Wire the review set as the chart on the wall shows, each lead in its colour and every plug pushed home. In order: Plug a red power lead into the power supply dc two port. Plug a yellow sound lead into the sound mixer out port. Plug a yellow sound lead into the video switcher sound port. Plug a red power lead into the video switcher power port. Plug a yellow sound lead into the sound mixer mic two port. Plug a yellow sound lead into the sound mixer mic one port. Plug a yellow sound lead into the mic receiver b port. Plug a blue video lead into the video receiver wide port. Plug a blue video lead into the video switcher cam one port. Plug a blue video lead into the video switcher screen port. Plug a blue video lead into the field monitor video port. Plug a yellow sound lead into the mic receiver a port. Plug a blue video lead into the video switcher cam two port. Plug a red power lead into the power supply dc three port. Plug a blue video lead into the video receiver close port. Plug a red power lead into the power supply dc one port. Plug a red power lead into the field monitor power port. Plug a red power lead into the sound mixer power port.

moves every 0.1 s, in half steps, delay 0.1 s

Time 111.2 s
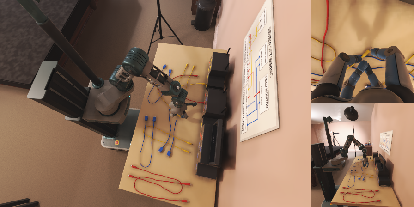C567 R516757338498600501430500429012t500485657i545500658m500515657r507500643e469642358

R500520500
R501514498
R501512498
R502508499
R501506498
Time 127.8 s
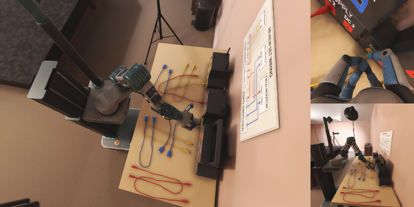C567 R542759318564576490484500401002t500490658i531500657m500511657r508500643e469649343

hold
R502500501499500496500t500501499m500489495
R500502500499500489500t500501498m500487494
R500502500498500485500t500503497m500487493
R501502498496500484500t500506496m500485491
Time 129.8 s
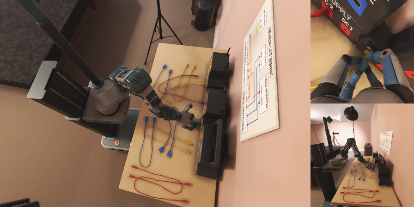C567 R545759317572568488484500401002t500489658i531500657m500510656r509500642e470652340

R518500497t500506497
R521502500t500508496m500487494
Rt500510495m500486492
R523498500
hold
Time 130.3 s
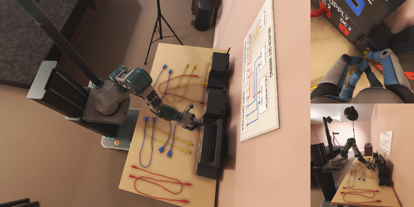C567 R546760317572569488484500401002t500489658i531500657m500509657r509500642e470652340

hold
R523498500t500491499m500507500
hold
Rt500491498
Rt500491500i509500504m500507500
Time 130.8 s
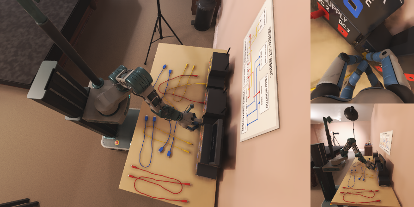C567 R548759317572568488484500401015t500482657i523500654m500515657r508500643e471652341

Rt500496501i513500504m500507499
Rt500500502i516500505m500504500
Rm500501500
Rm500499500
hold
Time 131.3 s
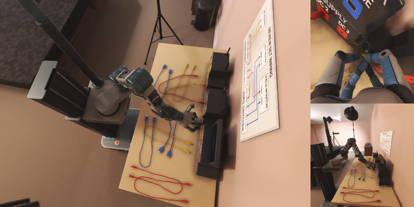C567 R548759317572568488484500401024t500478658i524500655m500521656r508500643e471653340

Rm500499500
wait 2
R503498503
R497496503
R484488506i516500504
R471480508i516500504
R463472520501500502500i513500503
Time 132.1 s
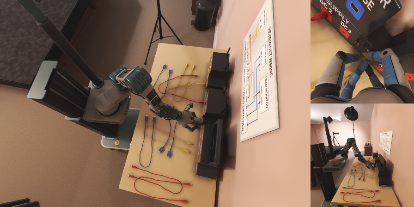C567 R544757318573568488484500401023t500478658i537500659m500520656r507500643e468650342

R460466538502500507500t500501500i500500501
R469462564502500515500i492500499m500500501
R484464585504502522500i490500498
R502466607505502526500t500501500i492500498
R515470621506502531500
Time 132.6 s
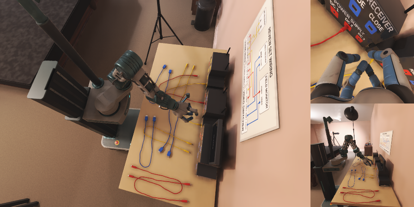C567 R538748336563577490484501401022t500479658i533500658m500520657r507500643e459639360

R518476630505502533500
R520482633506502535500
R522488633506502535500
R524494632505502533500e531524559
R522502631505500533500e542534556
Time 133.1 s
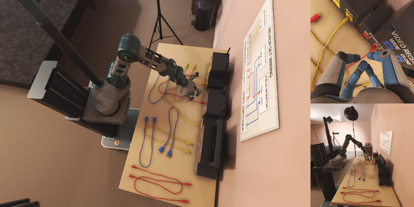C567 R543744371537593494482501402021t500480658i531500658m500520657r507500643e461640378

R520508631505500533500
R523516628505502533500
R522522625508502531500
R519522614506500529500
R516520596505500524500
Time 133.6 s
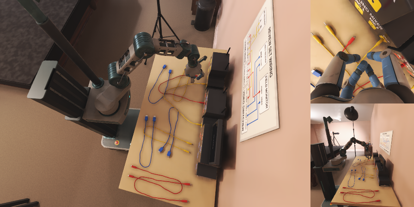C567 R547748404509600498480500402021t500480658i531500658m500520657r507500643e478654391

R511516568503500518500
R508512544504500509500
R505504520503500503500
hold
R501500498502500501500
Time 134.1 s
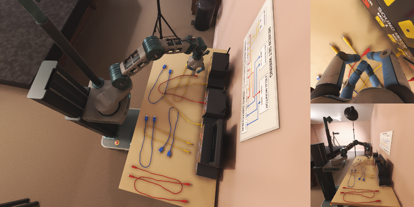C567 R549751415500600500480500402021t500480658i531500658m500520657r507500643e484662394

hold
hold
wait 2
Rt500504500i509500500m500496501
hold
Ri509500500m500496500
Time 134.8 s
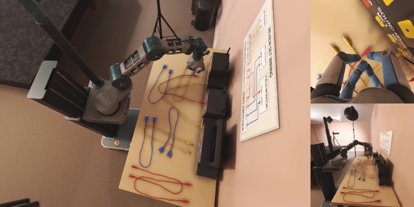C567 R549751415499600500480500402018t500482658i535500658m500518658r507500643e485662394

Ri509500500
hold
hold
hold
hold
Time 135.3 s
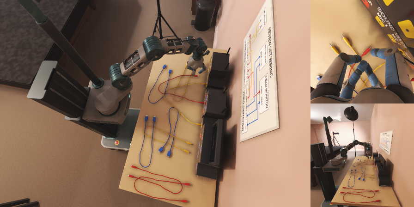C567 R549751415499600500480500402013t500484658i545500658m500516658r507500643e485662394

hold
R500514500500498500500
R501528498500496500500
R499536498498496499500
R499536498498496499500
R498528499
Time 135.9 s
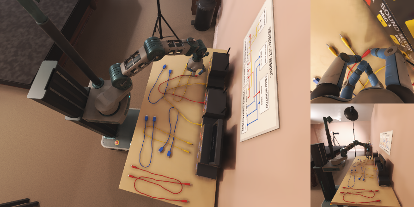C567 R549757414499600500483500402013t500484658i545500658m500516658r507500643e486665394

R501520498
R501514498
R500510500
R502508501
R502506501i499500500
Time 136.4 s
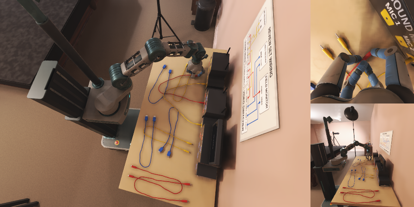C567 R549761414499600500483499401013t500484658i546500658m500516658r507500643e487666394

hold
hold
R500502500i498500499
Ri497500499
hold
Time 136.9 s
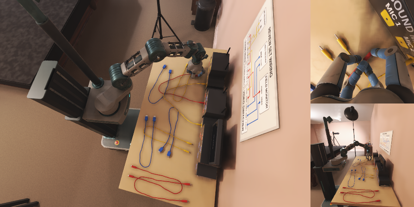C567 R549762414500600500483499401013t500484658i545500657m500516658r507500643e487667395

Rt500506500m500496500r500500499
Ri498500500m500495499
Ri498500501m500495499r501500498
Rt500503499m500494498
Rt500504498i498500501m500494497r502500498
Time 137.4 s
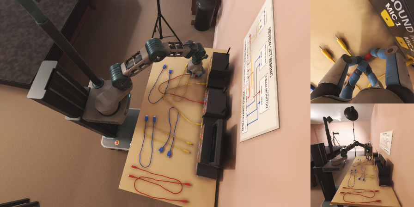C567 R549762414500600500483499401004t500489658i545500657m500512657r507500643e487667395

Rt500505498m500493497r502500499
Rt500506497m500492496r502500500
Rt500501499i501500499m500493497r499500501
Rt500502499
Ri502500499m500492496
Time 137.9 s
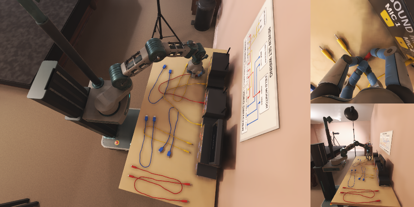C567 R549762414500600500483499401002t500489658i545500658m500510657r508500642e487667395

Rt500504498i501500499r499500501
Rt500506498m500492496
Rt500507497i499500500
hold
R500496500
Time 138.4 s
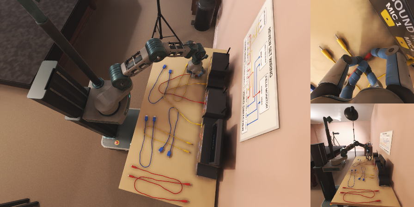C567 R549762414500600500483499401001t500490658i546500657m500510657r508500642e487667395

R500490500
R500480500t500501499i499500501m500494497
R501468498m500492496
R501466498t500502498
R500472500t500504497
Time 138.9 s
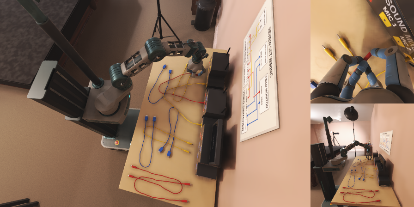C567 R549757414500600500483500401002t500489658i545500658m500510657r508500642e486664394

R500482500t500506497m500492496
Rt500508497
hold
hold
Rt500501500i494500500m500494497
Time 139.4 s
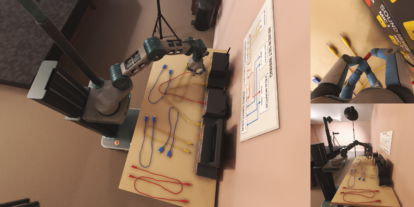C567 R549754414500600500483499401001t500490658i545500658m500510657r508500642e486663394

Rt500501499i496500501m500492496
Rt500502498
Rt500504497i496500500
Rt500506497i494500500m500492496
Rt500508497i494500500
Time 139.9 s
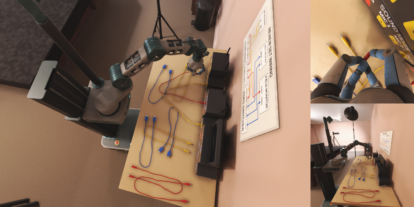C567 R549754414499600500483499401002t500489658i540500658m500510657r508500642e486663394

Rt500509497i494500500
hold
hold
hold
R497496489501500498500
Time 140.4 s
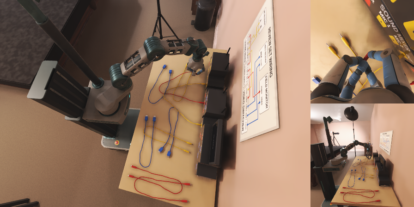C567 R549754414499600500483499401001t500490658i534500658m500510658r508500642e486663394

R495494474499500496500
R491488452498500491500
R486484433497500489500
R483478414498502487500e454454472
R481476401496502484500e451452467
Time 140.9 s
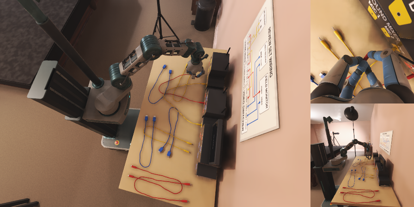C567 R547752403506600499483500401001t500490658i534500658m500510658r508500642e478654389

R479480394495502482500
R479482392495502482500
R480486390495502482500
R479490392495502482500
R480496390495502482500
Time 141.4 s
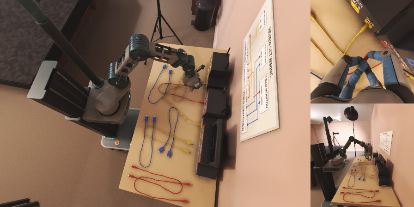C567 R543747375523597495481499402001t500490658i534500658m500510658r508500642e467643378

R480498390495502482500
R478500389497502482500
R478502389497502482500
R480506390497502482500
R481508392495502482500e489500453
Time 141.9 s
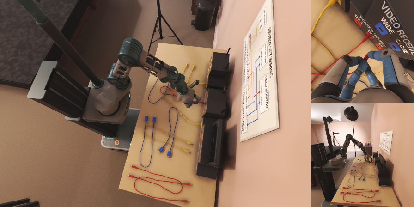C567 R538747346539592491480499402001t500491658i534500658m500510658r508500642e461638366

R479512392495502482500e492504448
R479516392497500480500e496508436
R481520392497502480500
R482522397497502482500
R490526414496500484500
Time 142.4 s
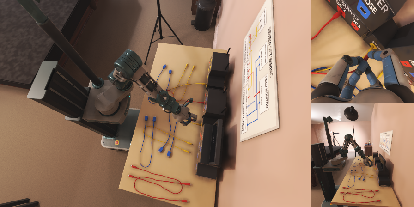C567 R533751317553584488478500402001t500491658i534500658m500510658r508500642e461641349

R500532429499500489500
R510534451500502494500
R513530470499502496500
R514524489
R510516495
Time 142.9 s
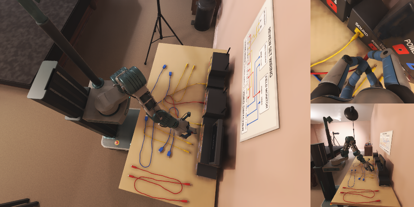C567 R534758303559579486477500403001t500491658i534500658m500510658r508500642e466648336

R506510500
hold
R500500500
hold
hold
hold
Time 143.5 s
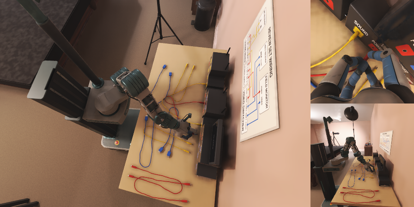C567 R535760303560579486477500403001t500491658i534500658m500510658r508500642e467649336

hold
R500500500501498498500
hold
R498500499500500500500
hold
hold
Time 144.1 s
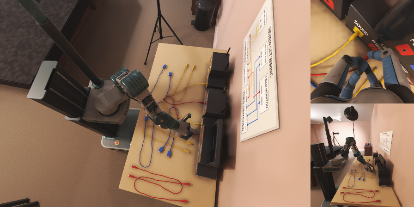C567 R535760303560579487478500402001t500491658i534500658m500510658r508500642e466649335

R506500500500498500500
R511502497500494500500
R511502497
R509500496500496500500
hold
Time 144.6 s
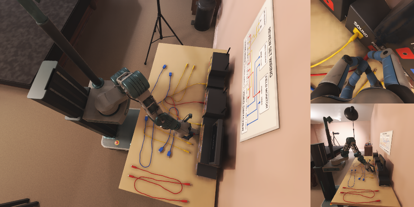C567 R537760302560579488481500402001t500491658i534500658m500510658r508500642e467650334

R502500499
hold
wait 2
R502498499
R504498499
R505498497
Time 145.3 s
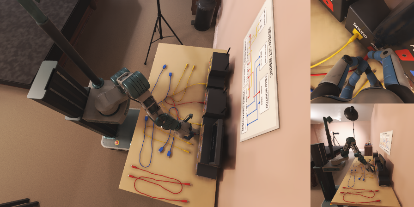C567 R538760302560579489482500402001t500491658i534500658m500510658r508500642e468650334

R505500497
R507500498
R506500500
hold
hold
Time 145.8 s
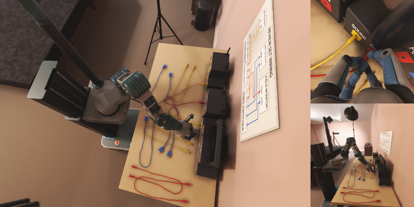C567 R539760302560579489482500402001t500491658i534500658m500510657r508500642e468650334

hold
R502500499498500493500t500500499i497500499m500493496
R502500501497500489500m500490494
R500498500496500484500t500500497m500487492
R500498500497500480500t500502497m500485491
R498498499497500482500t500505497
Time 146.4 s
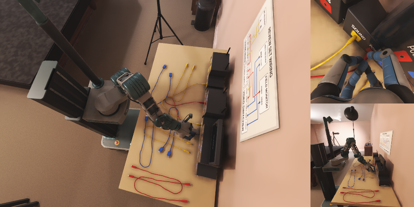C567 R539760302567573487482500402001t500488657i531500658m500508656r509500641e467652331

R499500498497500489500t500508498m500486491
R500500500
R500500500501500498500
hold
Rt500503499m500497499
